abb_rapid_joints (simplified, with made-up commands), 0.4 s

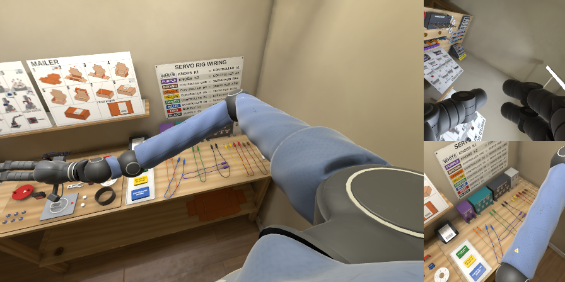R joints 69 27 -100 114 21 -24 37, 735 276 467, 51 86 -1, -37 23 90, 17, tips 0 -21 176, 15 19 178, -15 19 178. Torso joints 925. Base. Head -34 45. Camera 126 -50 943, 59 -39 -71, -55 -83 0
MoveAbsJ [69.4,27.1,-99.8,113.9,21.4,-24.3,37.4], v10, fine, tool0;
g_MoveTo 17.3;
Set_thumb [0.0,-20.6,176.4];
Set_index [15.2,19.2,177.6];
Set_middle [-15.2,19.2,177.6];
Set_torso [924.9];
Set_base [0.0,0.0,0.0];
Set_head [-33.6,44.9];

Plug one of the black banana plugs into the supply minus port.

MoveAbsJ [61.1,23.8,-95.6,117.2,40.6,-34.1,24.7], v150, fine, tool0;
g_MoveTo 17.1;
Set_thumb [0.0,-21.3,176.0];
Set_index [15.2,19.4,177.7];
Set_middle [-15.2,19.4,177.7];
Set_base [0.1,0.0,0.0];
Set_head [-33.4,44.9];
